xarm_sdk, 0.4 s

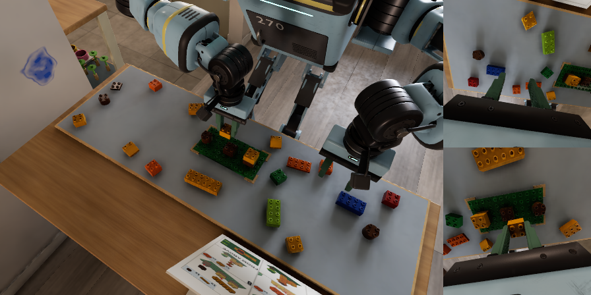R 481 16 88, -1 -1 -100, 6 -100 1, 30. L 513 304 149, 1 0 -100, -4 -100 0, 48. Base. Camera 877 240 660, -49 -29 -82, -53 85 1
right.set_servo_cartesian([480.7, 16.3, 88.0, 179.3, 0.5, 3.7])
right.set_gripper_position(235)
left.set_servo_cartesian([512.6, 304.5, 149.1, 179.9, -0.4, -2.1])
left.set_gripper_position(374)
base.move(0.0, 0.0, 0.0)

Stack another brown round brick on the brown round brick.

right.set_servo_cartesian([491.4, 40.7, 72.7, 179.6, 0.0, 1.1])
right.set_gripper_position(1)
left.set_servo_cartesian([520.3, 392.6, 116.0, 180.3, -0.4, -3.0])
